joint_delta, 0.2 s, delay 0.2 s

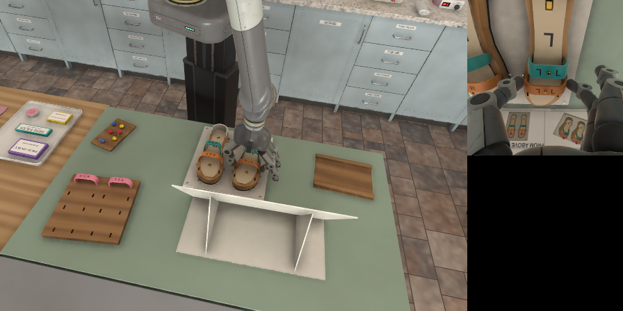R joints -50 56 11 112 -43 18 -20, 302 408 63, 2 1 -100, -32 95 0, 77, tips 0 -51 175, 30 96 176, 0 49 178, -30 95 176. Torso joints 958. Base. Camera 919 664 847, -59 -30 -75, -51 86 6

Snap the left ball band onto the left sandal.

R499500499499500502500481t500514499i500516491m500459489r500517491 B500500500
